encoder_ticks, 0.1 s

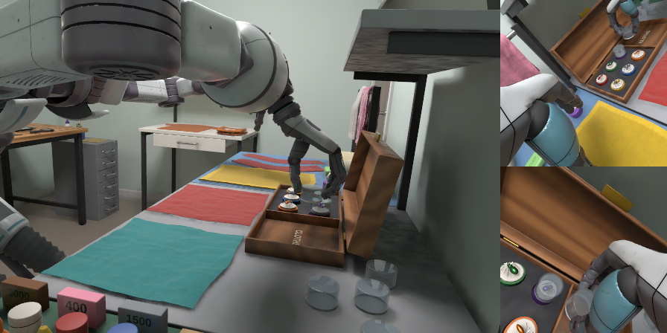R joints 136 37 -101 111 59 -81 91, 770 -61 883, -1 0 -100, 98 -20 -1, 42, tips 21 25 153, 30 87 155, 6 88 154. L joints 103 77 -52 112 95 -70 -6, 678 375 965, 0 0 -100, -77 64 0, 119, tips 22 14 152, 30 -130 154, 6 -130 154. Torso joints 289. Camera 648 -844 1096, -3 98 -22, 100 5 6
3593,2464,899,3316,2717,1121,3081,42,21,25,153,30,87,155,6,88,154,3219,2923,1454,3325,3128,1257,1976,119,22,14,152,30,-130,154,6,-130,154,289

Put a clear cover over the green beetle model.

3579,2411,906,3273,2712,1125,3084,27,22,34,152,30,80,154,6,85,154,3214,2924,1451,3325,3127,1263,1975,119,22,14,152,30,-130,154,6,-130,154,294
